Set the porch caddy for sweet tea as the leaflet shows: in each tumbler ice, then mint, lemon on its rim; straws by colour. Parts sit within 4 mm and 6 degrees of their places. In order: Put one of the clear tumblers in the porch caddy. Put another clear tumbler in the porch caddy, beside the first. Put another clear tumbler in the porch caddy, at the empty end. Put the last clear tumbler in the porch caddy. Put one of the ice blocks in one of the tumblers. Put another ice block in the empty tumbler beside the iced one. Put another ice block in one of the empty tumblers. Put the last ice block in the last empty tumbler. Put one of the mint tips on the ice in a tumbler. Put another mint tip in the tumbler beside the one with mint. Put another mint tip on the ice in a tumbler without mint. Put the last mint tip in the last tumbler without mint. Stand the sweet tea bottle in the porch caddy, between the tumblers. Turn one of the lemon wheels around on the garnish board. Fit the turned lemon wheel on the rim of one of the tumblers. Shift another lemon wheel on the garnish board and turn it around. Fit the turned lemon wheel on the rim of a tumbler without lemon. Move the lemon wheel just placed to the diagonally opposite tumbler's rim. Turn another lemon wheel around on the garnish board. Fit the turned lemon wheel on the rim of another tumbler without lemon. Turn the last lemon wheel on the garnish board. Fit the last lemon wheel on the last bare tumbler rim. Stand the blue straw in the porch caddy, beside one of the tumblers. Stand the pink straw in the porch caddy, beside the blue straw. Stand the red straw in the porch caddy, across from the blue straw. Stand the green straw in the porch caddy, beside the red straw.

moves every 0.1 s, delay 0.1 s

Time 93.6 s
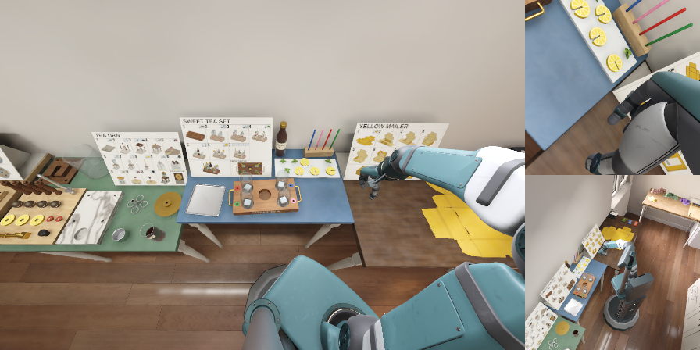C557 R595649330523591465488538592027t515518625i515576626m507543574e563537254 E544557

R456515530489492504500
R467511522492494503500
R477508515494496502500
R487504508
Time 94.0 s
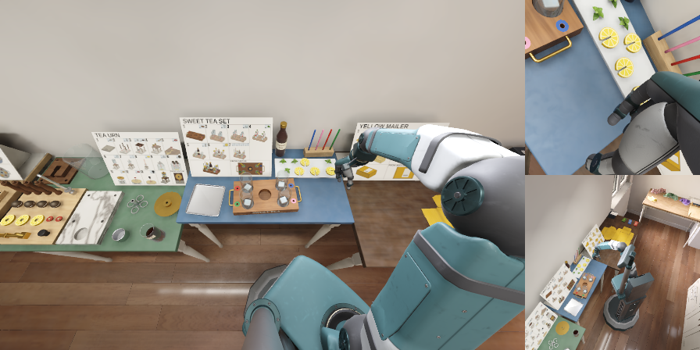C557 R579654340522586454477550583027t515518625i515576626m507543574e562544269 E544557

hold
hold
hold
R496504507502503500500
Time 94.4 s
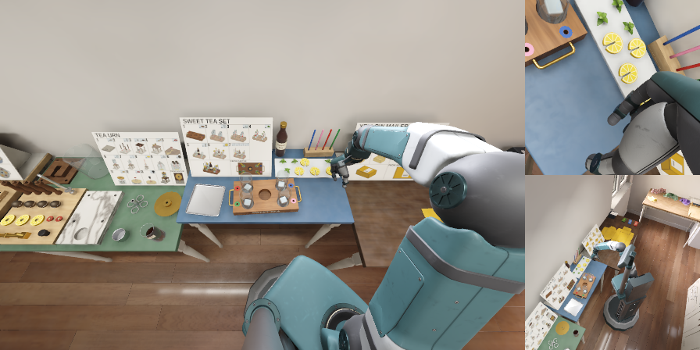C557 R577655342522586453476551582027t515518625i515576626m507543574e561545272 E544557

R491509515505506500500
R486515525508509501500
R481520533512513502500
R477525541515516503500
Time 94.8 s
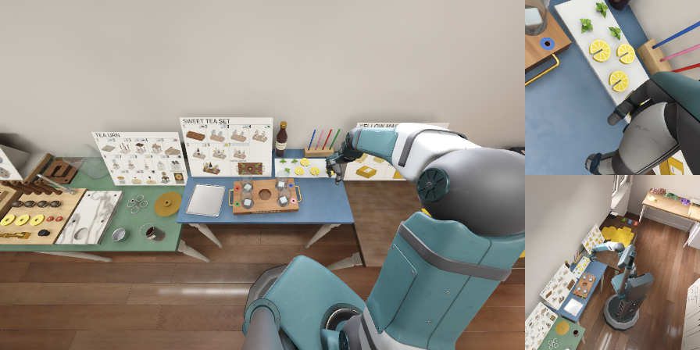C557 R572660350516590459484544589027t515518625i515576626m507543574e560547275 E544557

R474527545516518505500
R472529547517519507500
R472529547518519509500
R472529547518518510500
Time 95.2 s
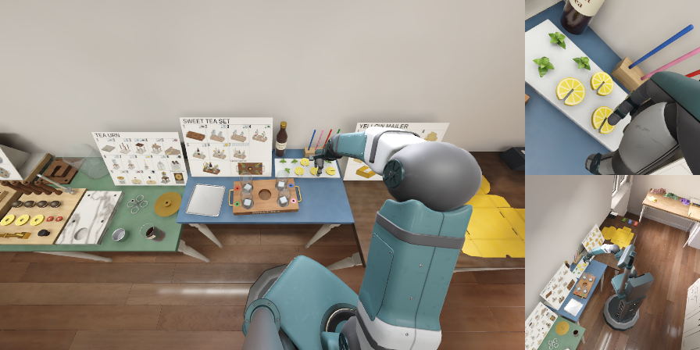C557 R561672369500597477507522597027t515518625i515576626m507543574e557555285 E544557

R473529546517517511500
R475527543516516512500
R478524537514514512500
R484518528511510510500
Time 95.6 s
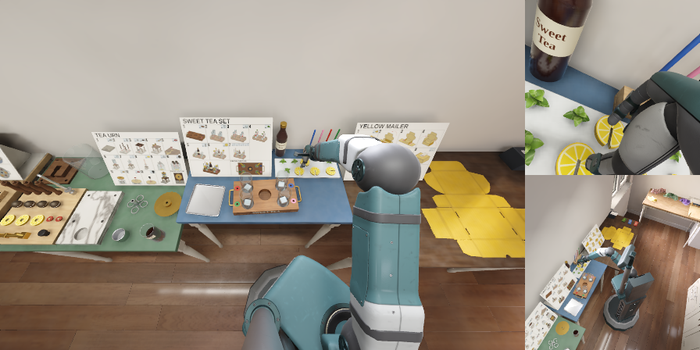C557 R550683389481598502528504596027t515518625i515576626m507543574e553568296 E544557

R489513519508507507500
R494507510505504504500
hold
hold
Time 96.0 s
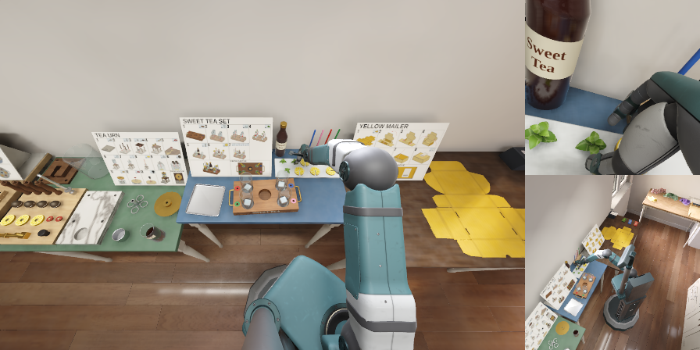C557 R545688397474596513536498593027t515518625i515576626m507543574e552576301 E544557

hold
R499505500
R497510501500499500500
R497513501
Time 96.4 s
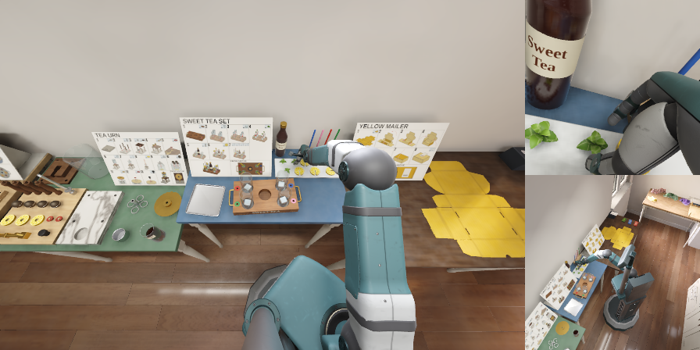C557 R545690397474596513536497593027t515518625i515576626m507543574e551577301 E544557

R497512500t500506500i500494500
hold
R499501500i500494500
R500500500t500505500i500493500
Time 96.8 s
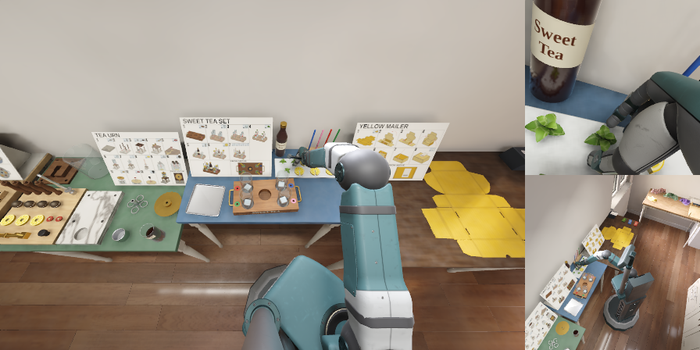C557 R544693397473596513535497593020t515523625i515571626m507543574e551580302 E544557

Rt500504500i500494500
Rt500505500i501493500
Rt500501499i501497499
Rt500501499i500497499m500500499
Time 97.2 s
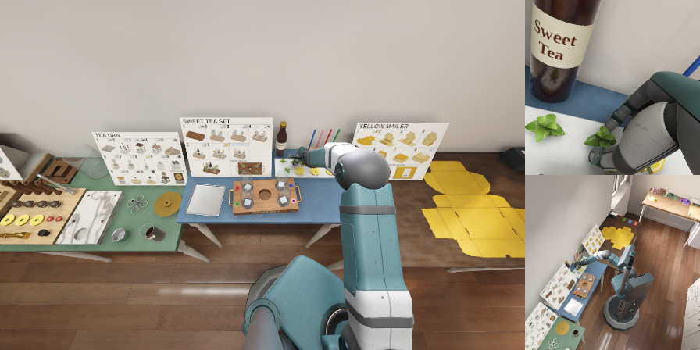C557 R544693397473596513535497593014t515525625i515566626m507543574e551580303 E544557

R500499500
R500491500m500500498
R500481500
R499469498
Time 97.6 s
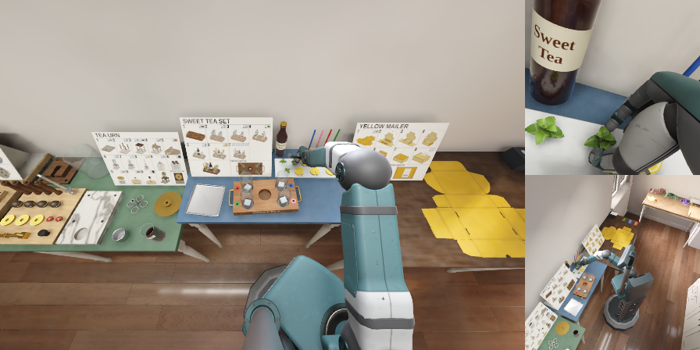C557 R544691397473596513535497593015t515524624i515565626m507544572e551579302 E544557

R497460494500499500500
R492453484500498500500
R485451472500497500500
R479457461499496500500
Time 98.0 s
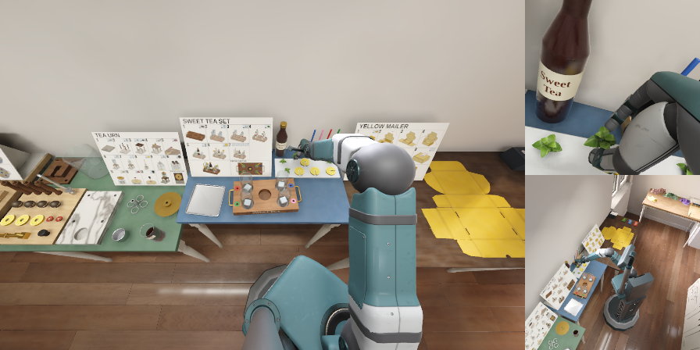C557 R542673392473596513534497594015t515524624i515565626m507544572e550567295 E544557

R475465454499495500500
R472473449499494500500
R471478448499494500500
R473484453499494500500
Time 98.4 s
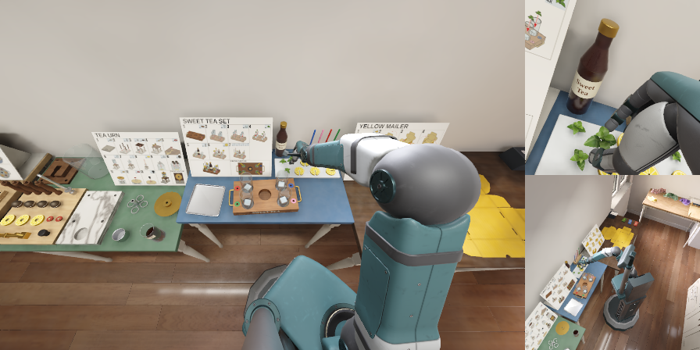C557 R532659373473596511527497596015t515524624i515565626m507544572e547550279 E544557

R477490460499494500500
R483500472499496500500
R488509483
R494517492499499500500
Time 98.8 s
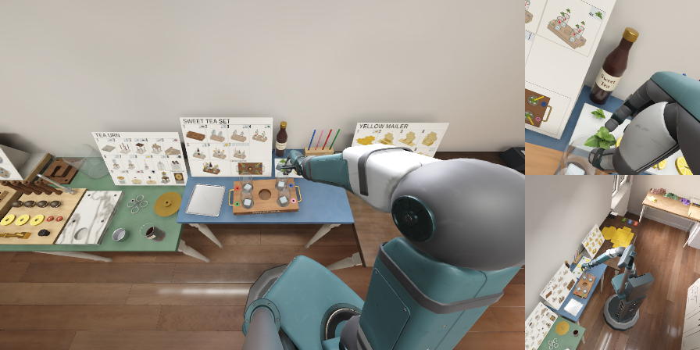C557 R524657358472596509521497598015t515524624i515565626m507544572e545542267 E544557

R497519497
R498512499
R499504500
hold
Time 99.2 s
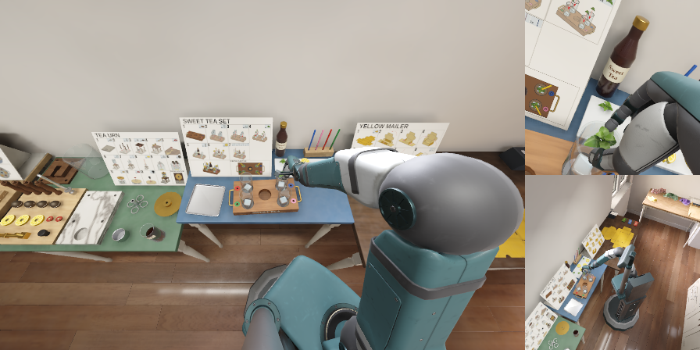C557 R523662356472596508520498598015t515524624i515565626m507544572e544544270 E544557

R500500500500500500500
hold
R500500501
hold
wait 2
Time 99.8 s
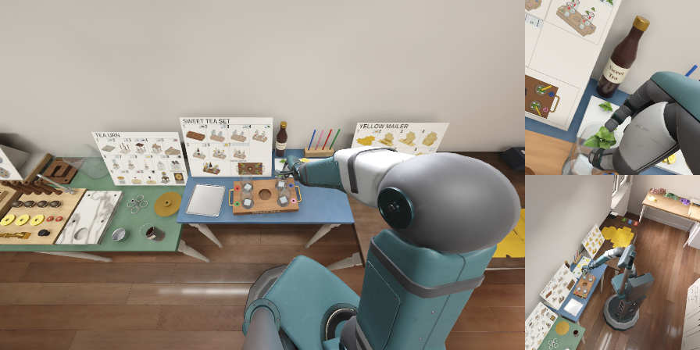C557 R523662357472596508520498598015t515524624i515565626m507544572e544544270 E544557

Rt500501500i500499500
Rt500501500i500499500
Rt500498500i500502500
Rt500496500i500504500
Rt500496500i500504500
Rt500498500i500505500m500500501
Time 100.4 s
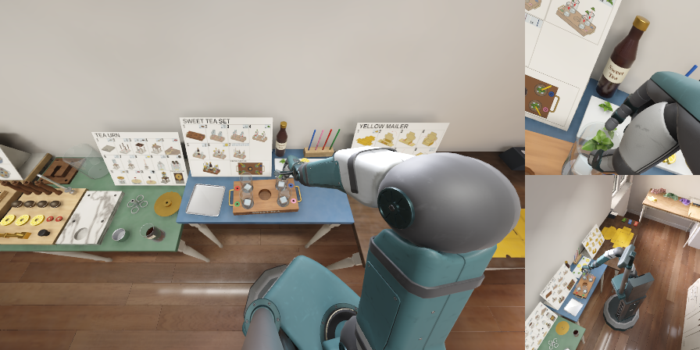C557 R523662357472596508520498598020t515521624i515569626m507544572e544544270 E544557

Rt500501500
Rt500501500m500500502
R500494500
R500484500m499500501
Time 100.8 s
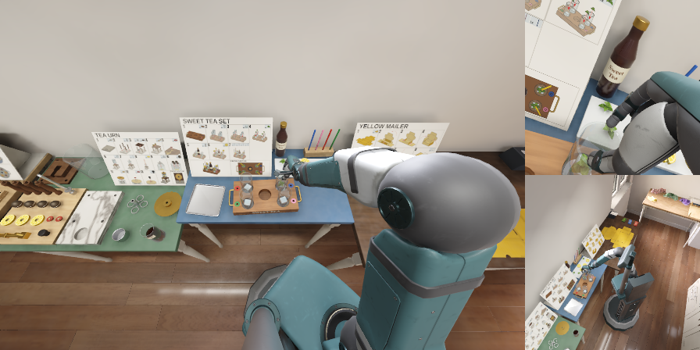C557 R523662357472596508520498598022t515521624i515572626m507543573e544544270 E544557

R501476502t500496500i500504500
R503474507500500499500
R508482518500500498500
R513494531500499496500
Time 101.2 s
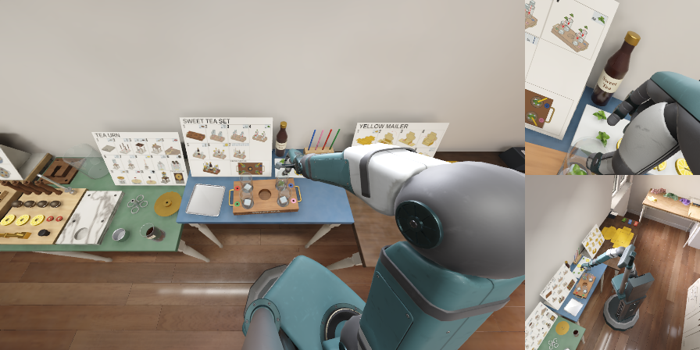C557 R523653359473596508520497598026t515518624i515575626m506543574e545541266 E544557

R516509540499499495500
R518522542499499495500
R517536537500499496500
R514550529500499497500
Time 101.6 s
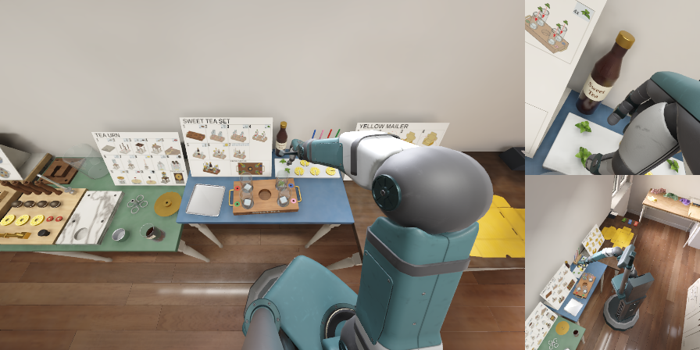C557 R530658375479598506518498598027t515518624i515576626m506543574e546548276 E544557

R509556519500499498500
R506554510
R504545504
R502533501501500500500
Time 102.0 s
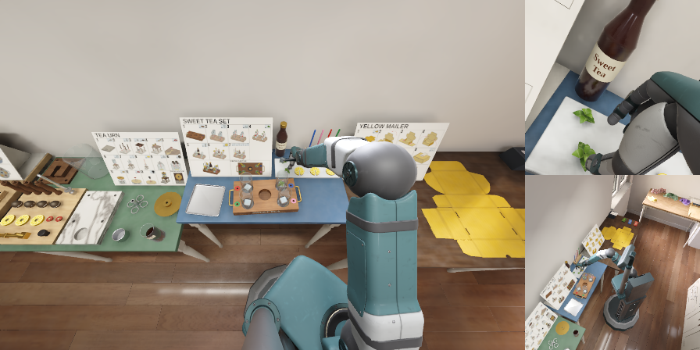C557 R533681382482598505517498599027t515518624i515576626m506544574e546562291 E544557

R501521500
hold
hold
hold
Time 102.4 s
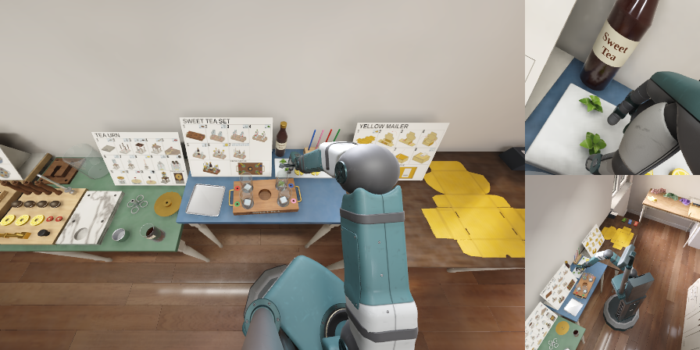C557 R534688383482598506517498599027t515518624i515576626m506544574e546569296 E544557

hold
R499506500
R499511500
R498513500
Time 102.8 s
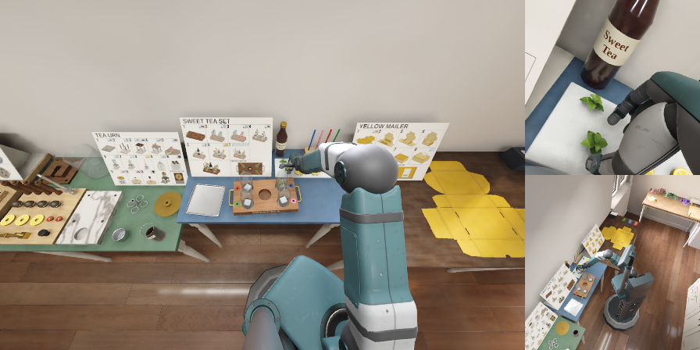C557 R533690383482598506517498599027t515518624i515576626m506544574e546569297 E544557

R498511500t500506500i500494500
hold
Ri500494500
R500500499t500504500i500493500
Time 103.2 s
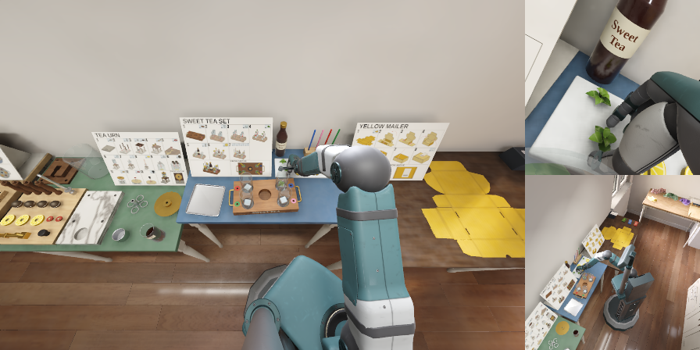C557 R533693383481598506517498599020t515522624i515571626m506543574e545572298 E544557

Rt500504500i500493500
R500500500t500504500i500493499
Rt500504500i500493499
Rt500499500i500497500
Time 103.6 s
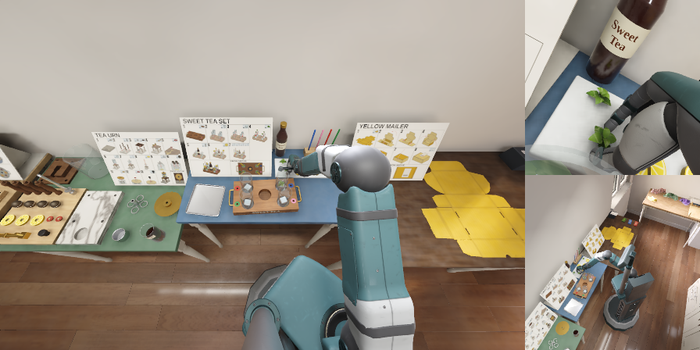C557 R533693383481598506517497599013t515526624i515564626m506543574e545572298 E544557

R500498500t500501499i500498499
R500490500i500498499m500500499
R500480499t500504499i500497499m500500498
R500466498t500504500
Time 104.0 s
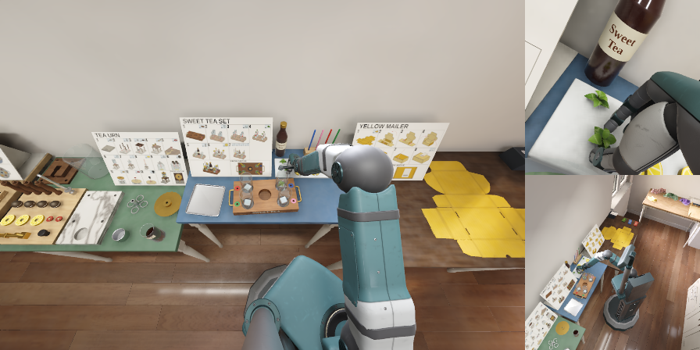C557 R533691383481598506517497599013t515525624i515563625m506544573e545571298 E544557

R500455497t500503500
R498445490500499500500
R496440480
R493447465499498500500
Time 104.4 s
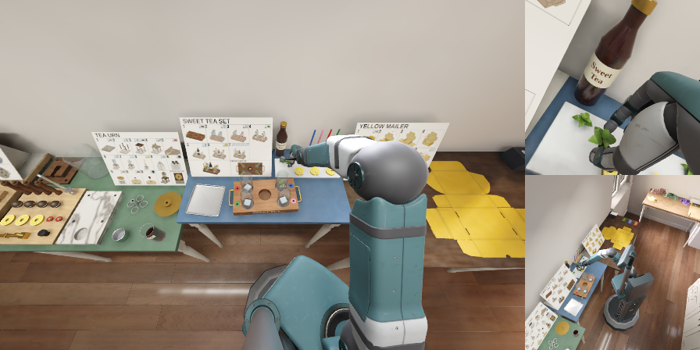C557 R532670379481598506516497599013t515526624i515563625m506544572e546559288 E544557

R490458452499497500500
R488473442500496500500
R487486436499495500500
R487495438499495500500
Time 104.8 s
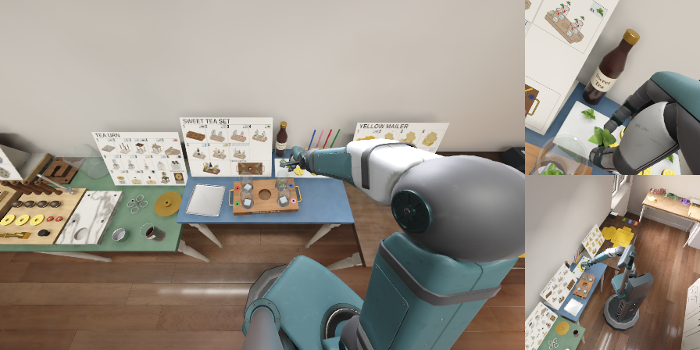C557 R529655359481598506512496599013t515526624i515563625m506544572e546543269 E544557

R488501445499495500500
R491508459
R493514473499498500500
R495519487
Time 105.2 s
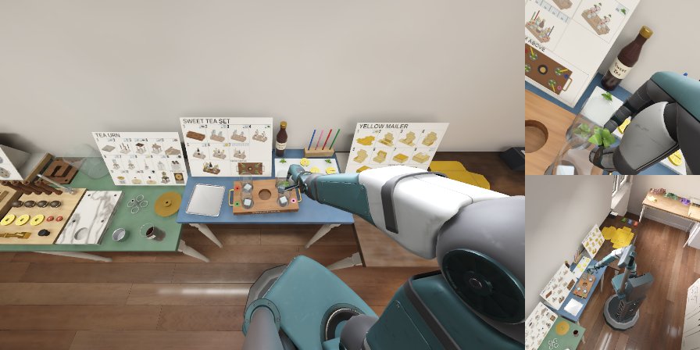C557 R525656338481598505506496600013t515526624i515563625m506544572e546536255 E544557

R498521496499499500500
R499514500
hold
hold
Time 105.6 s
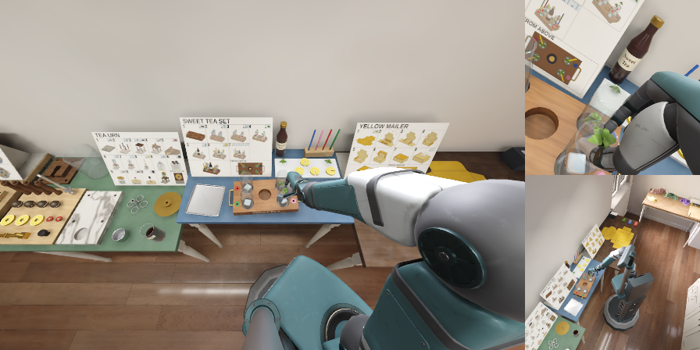C557 R524663336481598504505497600013t515526624i515563625m506544572e545538259 E544557

hold
R500500500i500498500
Rt500501500i500499500
Rt500499500i500501500
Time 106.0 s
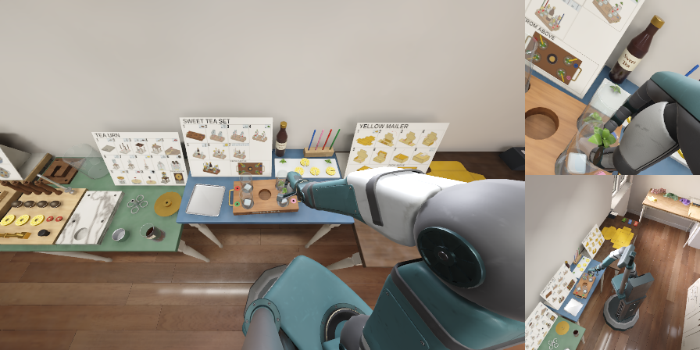C557 R524663336481598504505497600013t515526624i515563626m506544572e545538259 E544557

Rt500497500i500503500
Rt500495500i500505500
Rt500494500i500508500m500500501
Rt501498500m500500502
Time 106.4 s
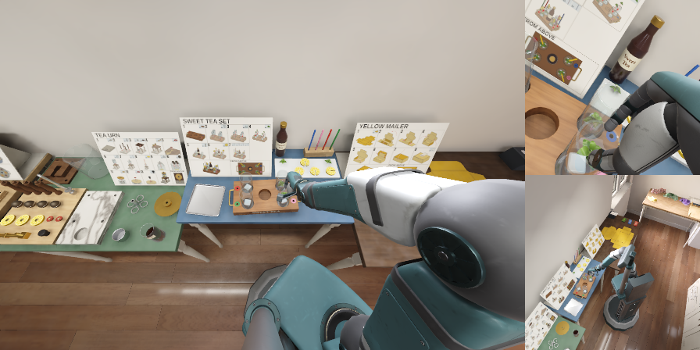C557 R524663336481598504505497600018t515522625i515566626m506544572e545538259 E544557

hold
R500498500t500502500
R500488500
R500476501t500497500i500504500
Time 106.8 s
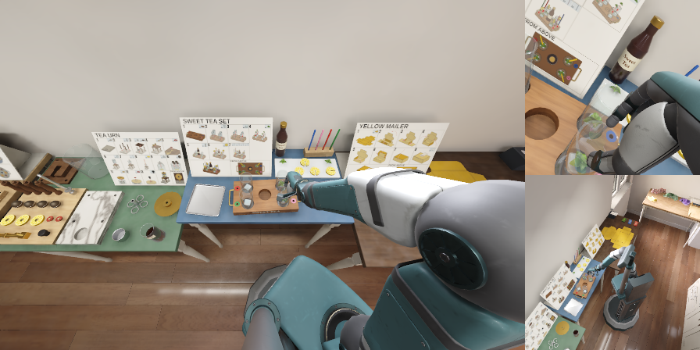C557 R524662336481598504505497600022t515521625i515572626m506544574e545538259 E544557

R500471507500501501500
R500474516500503501500
R500487534501505503500
R500501549501507504500
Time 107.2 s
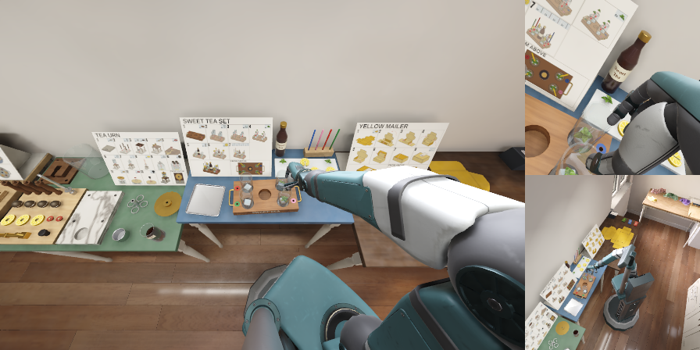C557 R524651344479598505509497600027t515518624i515575626m506544574e546536254 E544557

R501512560502508505500
R503518565502510506500
R504523565503511508500
R506529562504512508500
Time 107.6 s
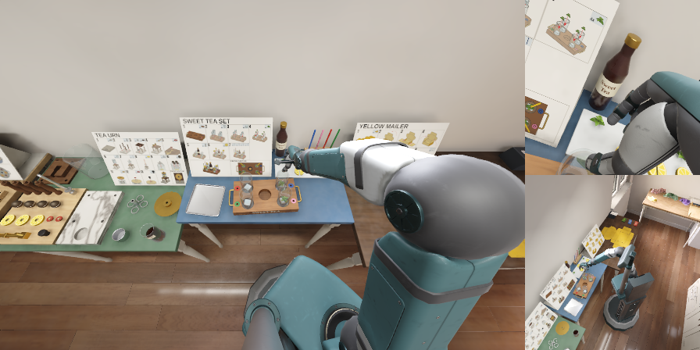C557 R524656367473596509521497598027t515518624i515576626m506544574e544543269 E544557

R509538557504512509500
R512545551504513510500
R514550538505513510500
R515551525505512509500
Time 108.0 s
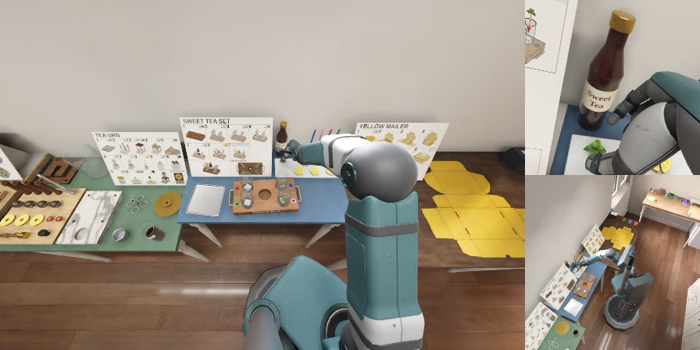C557 R527672390462591519538497592027t515518624i515576626m506544574e544561290 E544557

R513542513504509507500
R510530506503507505500
R506515502502504503500
R503505500
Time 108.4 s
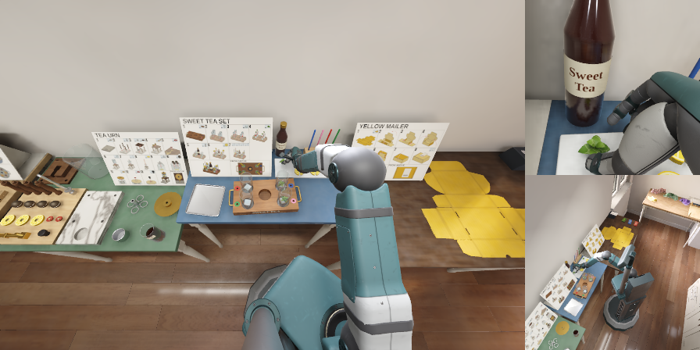C557 R530688396457586527549498587027t515518624i515576626m506544574e545575300 E544557

hold
hold
R498505501
R496511502500499500500
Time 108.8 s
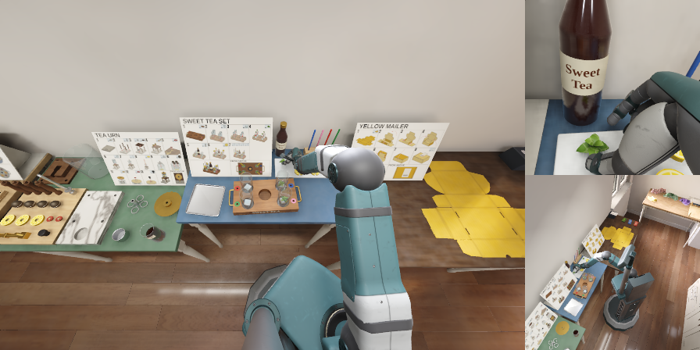C557 R531688396456586528550497587027t515518624i515576626m506544574e546576301 E544557

R494513502
R495511502500499500500t500506500i500494500
R497506501
Rt500506500i500494500
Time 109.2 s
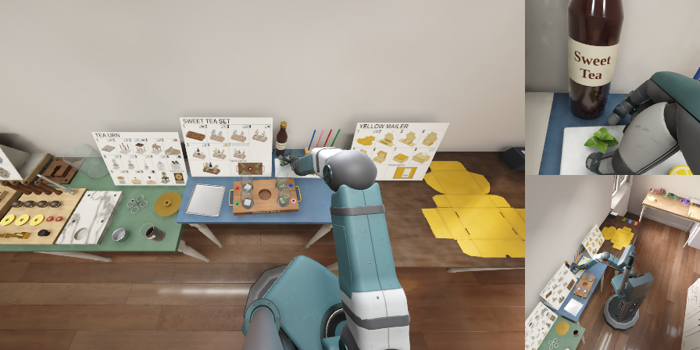C557 R529693397456586527548497587023t515521625i516573626m506544574e545580303 E544557

Rt500505500i500494500
Rt499504500i499494500
Rt499504500i499494500
Rt499502499i500497499
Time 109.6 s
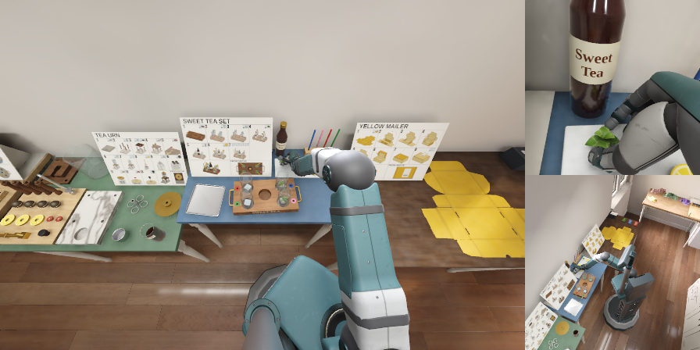C557 R528693397456586527548497587015t516525625i515567626m506544574e545581303 E544557

Rm500500499
R501499500
R500491500m500500498
R500479500
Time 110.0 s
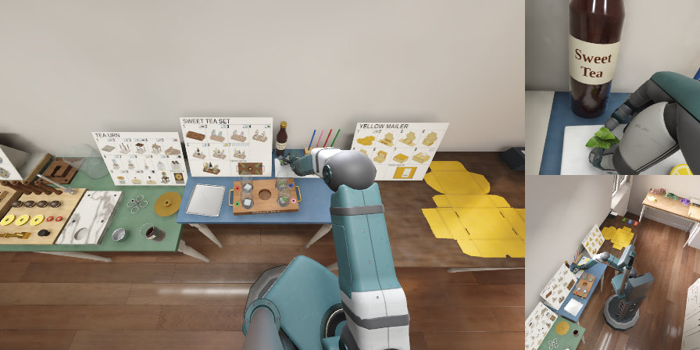C557 R529693397456586527548497587015t515525624i515566625m506544573e545581303 E544557

R499465499
R498454498
R492445493500498500500
R484440486500497500500
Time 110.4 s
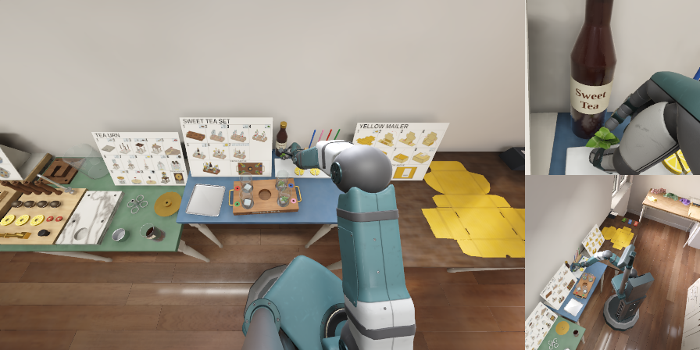C557 R528677396456585527548497588015t515525624i515566625m506544572e545571298 E544557

R472446475499495500500
R462459466499493500500
R454475459500491500500
R450488456500489500500
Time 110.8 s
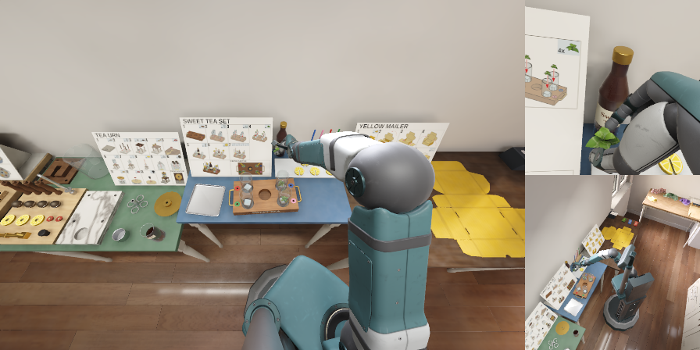C557 R516657385454586524541497591015t515525624i515566625m506544572e542555284 E544557

R447494454499488500500
R447496454499488500500t501502500
R449499456499488500500
R454503460500489500500
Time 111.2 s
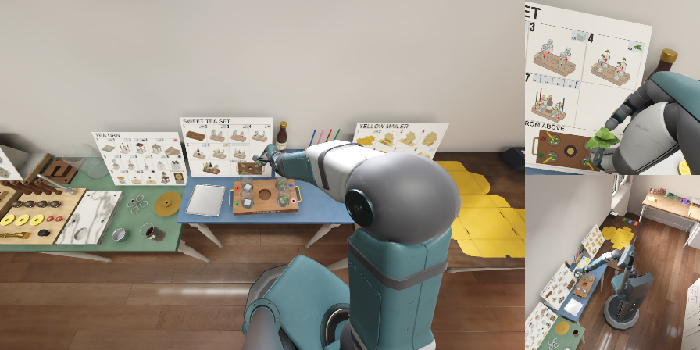C557 R495654366451586516526497597015t515525624i515566625m506544572e536547273 E544557

R465508470500492501500
R477514480499495501500
R487519490
R494521496
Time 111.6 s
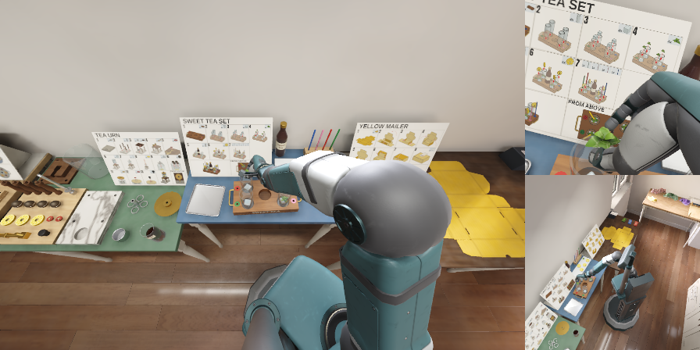C557 R483658355450586510516497599016t515525624i515566625m506544572e531546270 E544557

R498513499500499500500
hold
R500500499
hold
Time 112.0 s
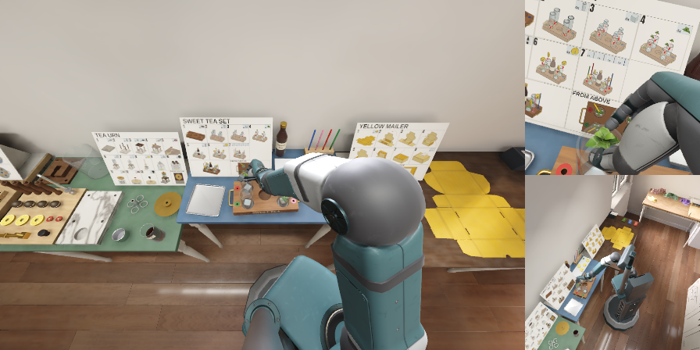C557 R482663354450586510515497599016t515525624i515566625m506544572e529549273 E544557

R500501500i500499500
Rt500501500
Rt500499500i500501500
Rt500496500i500503500
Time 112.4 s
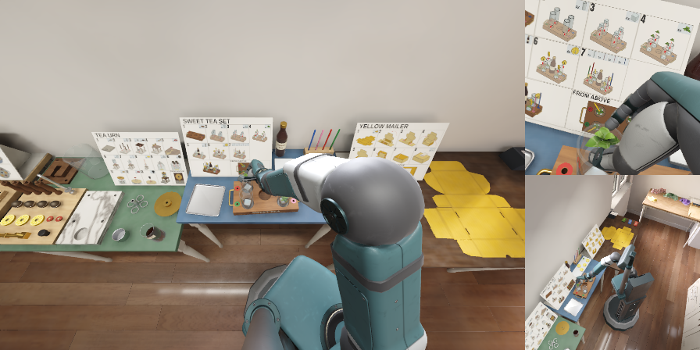C557 R482663354450586510515497599016t515524624i515567626m506544572e529549273 E544557

Rt500496500i500504500
Ri500504500
Rt500499500m500500501
hold
